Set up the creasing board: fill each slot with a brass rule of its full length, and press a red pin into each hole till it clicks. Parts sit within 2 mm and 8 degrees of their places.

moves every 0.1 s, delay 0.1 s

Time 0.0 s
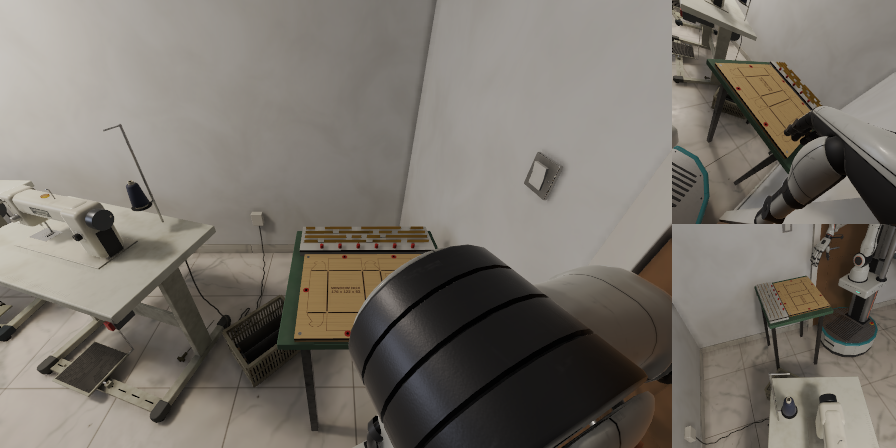C536 R584648333499600500462500592136t521485675i530648677m506649678r482650673l460647646e517537269 E477536

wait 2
Ri501500500m501500500r500485502l500497502
Ri503500500m502500500r501441491l502469509
Ri503500500m503500500r502417458l509424494
Rr503431425l510415454
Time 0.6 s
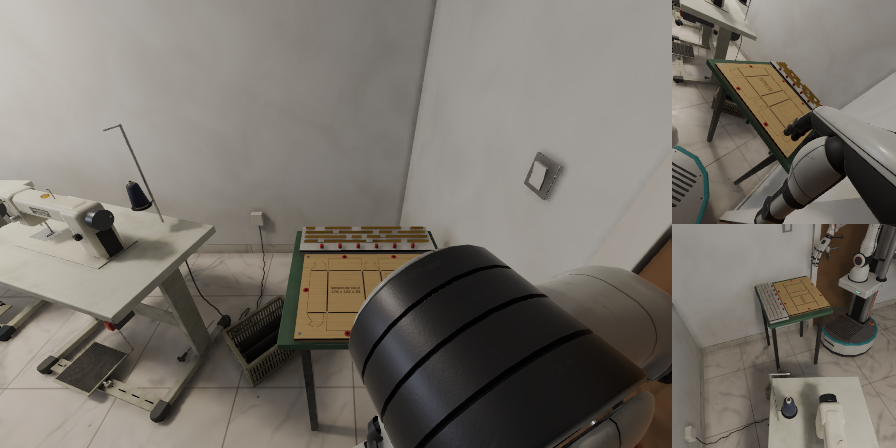C536 R584648333499600500462500592136t521485675i533648677m508649678r483587660l464607655e517537269 E477536

Rr502470435l506447436
Rr501495467l501487452
Rr501500492l500501479
Ri501498501r501500497l501501493
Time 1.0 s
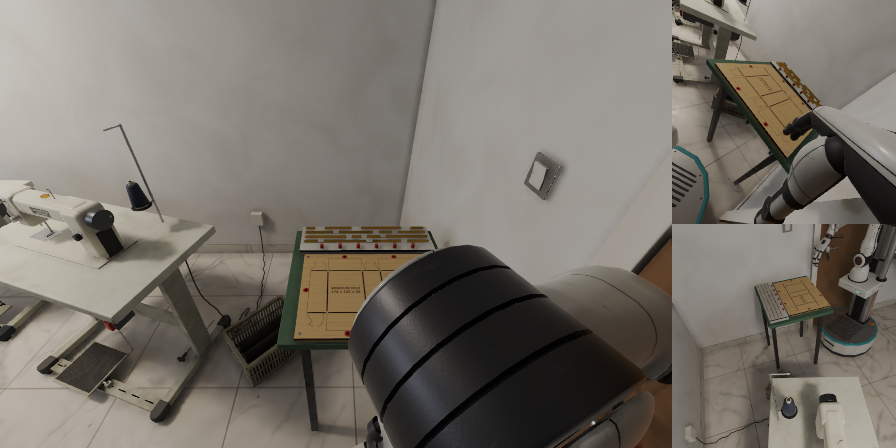C536 R584648333499600500462500592136t521484675i533648677m509649678r485557596l469555591e517537269 E477536

R497500503500501500500t500506501i501491501m500494500l501501496
R493500508500502500500t500511502i500486501m500488500r500500499
R487500519500504500500t500512501i500488500m500488500
R480500531500507500500t500512500i500490499m500488500
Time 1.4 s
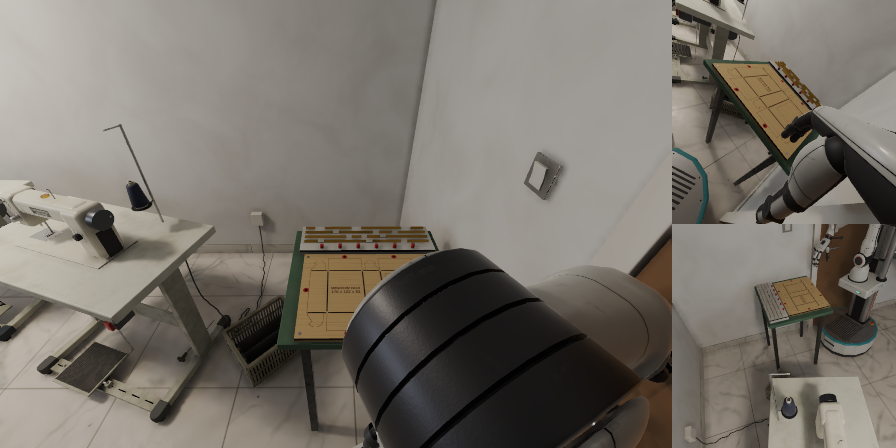C536 R581649337499600499465500594120t521495677i533634678m509638678r486557594l470556585e515537268 E477536

R475500540500509500500t500510500i500489500m500488500
R473500546500510500500t500511500i500488500m500488500
R474500549501510500500t500512500i500487500m500488500
R476500551502509500500t500510500i500488500m500488500
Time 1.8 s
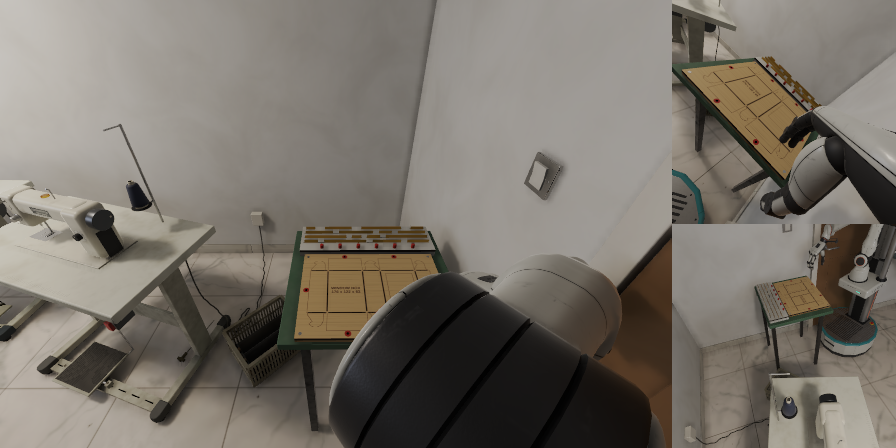C536 R571649354499600497477503597095t522507677i534621678m509625678r486557594l470556585e515537265 E477536

R479500552502508500500t500510500i500488500m500488500
R480500553502508500500t500510500i500488500m500488500
R482501553503507500500t500510500i500488500m500488500
R483501554503506500500t500510500i500488500m500488500
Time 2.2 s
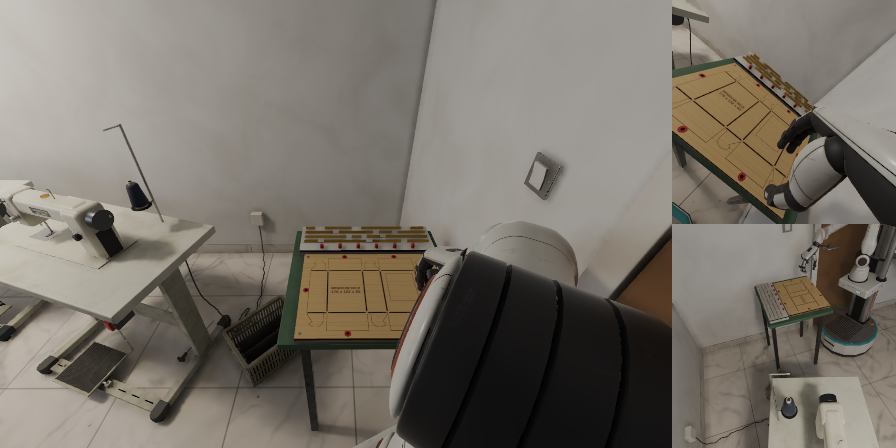C536 R562650380499600496490504599062t521522677i534603678m509607678r486557594l470556585e523537271 E477536

R485501555502505500500t500510500i500488500m500488500
R487500554502505500500t500510500i500488500m500488500
R488500555502504500500t500511500i500487500m500488500
R489500555503503500500t500511500i500489500m500488500
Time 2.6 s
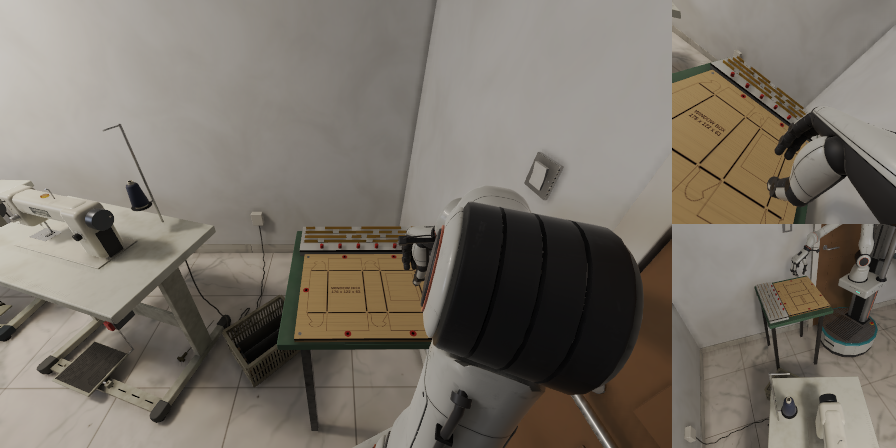C536 R556651403498600496497504600034t522534677i534588678m509592678r486557594l470556585e530538287 E477536

R490500557503502500500t500512500i500494500m500489500
R491500556502502500500t500512500i500497500m500494500
R493500556t500505500i500498500m500499500
R494500556t501514495i499492497m500492496r500500498l501500498
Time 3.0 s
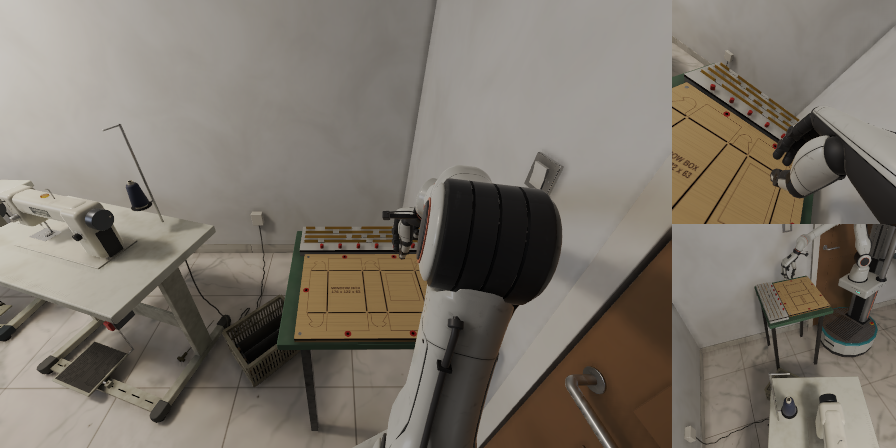C536 R553652425498600496500504600013t522547677i534581678m509582678r486557594l470556585e533542301 E477536

R495500557t500503500i500499500m500499500r499500500l500500499
R496500554t500509498i499497499m500496499r500500499l500500499
R498499552t502521493i498491497m499492496r500501497l500500497
R499499549t499499501i500503501m500502501r500500501l501500501
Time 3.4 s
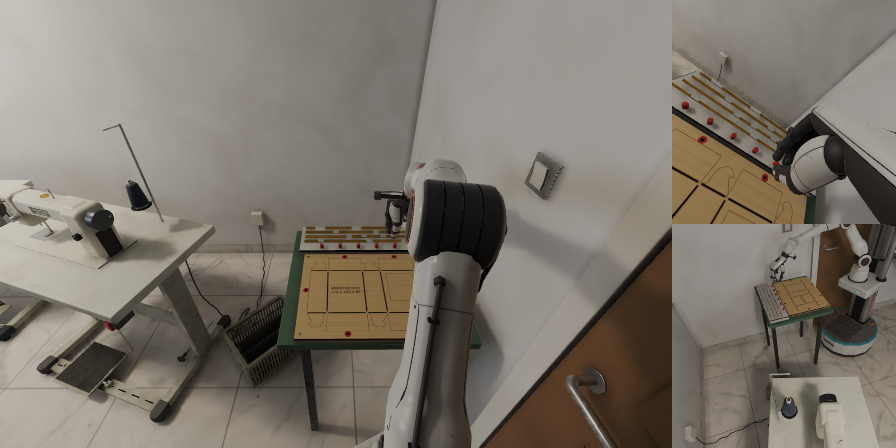C536 R551652452498600496500504600000t522560674i533575677m508576676r486557592l469556583e536555325 E477536

R500499537t499492503
R500499523i501505501
R500497512
R500498504
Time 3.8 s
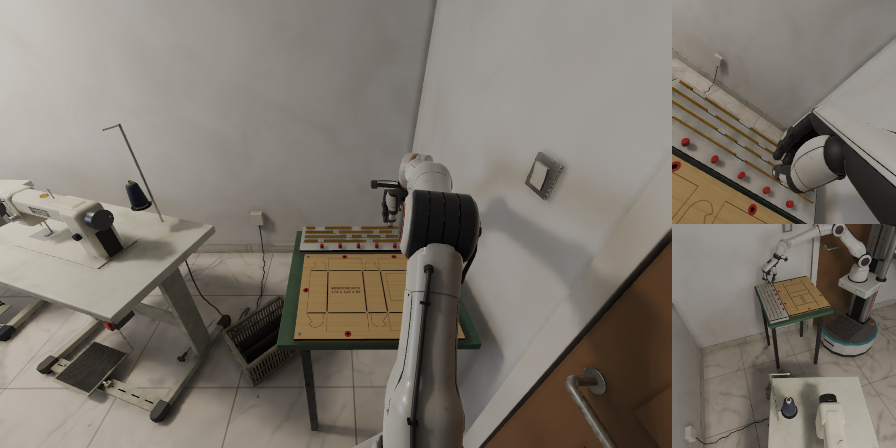C536 R550652464498600497500503600006t521553677i533581678m509580678r486557594l470556585e537562333 E477536

hold
hold
hold
hold
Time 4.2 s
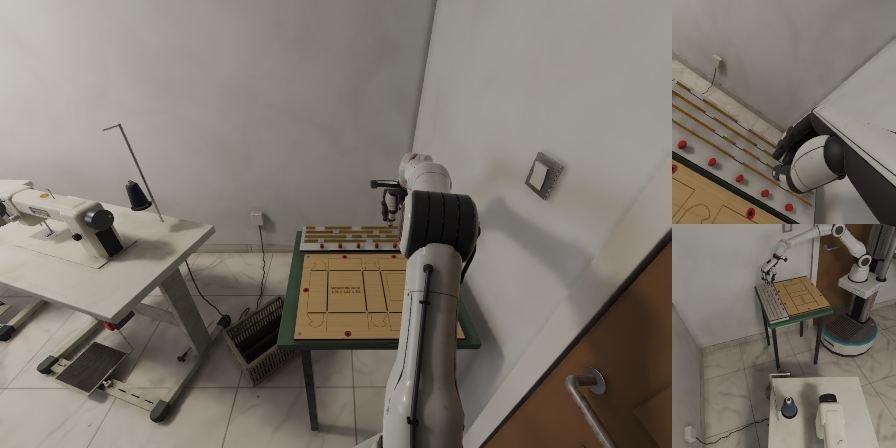C536 R551652464498600498500502600007t521553677i534581678m509581678r486557594l470556585e537563333 E477536

hold
R500498498
hold
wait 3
R499504499e500506500
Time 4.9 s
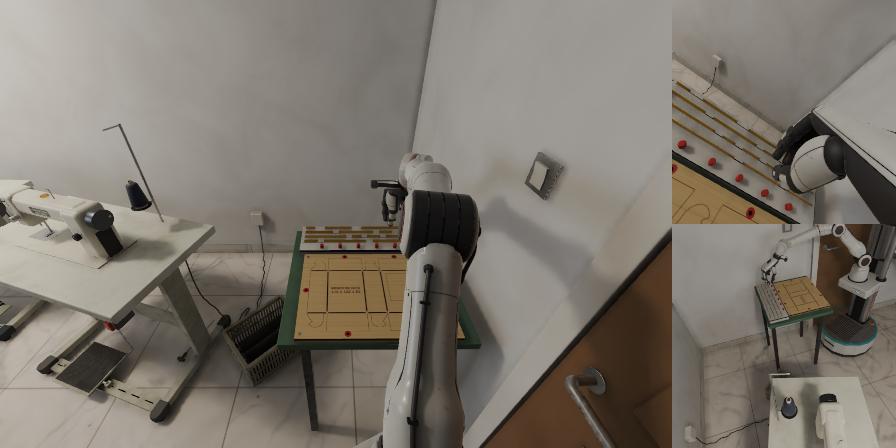C536 R551652464498600498500502600007t521553677i534581678m509581678r486557594l470556585e537563333 E477536

R499512499e500514500
R500521499e500520501
R500524499e501521501
R500523498e500521501
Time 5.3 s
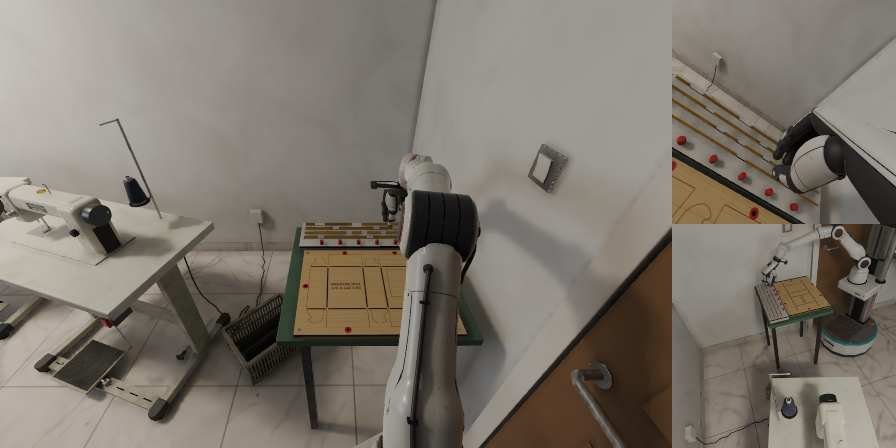C536 R551657465498600498498502600007t521553677i534581678m509581678r486557594l470556585e540566334 E477536

R500519499e500520500
R500516499e500519500
R499513499e500519499
R499505499e500512499
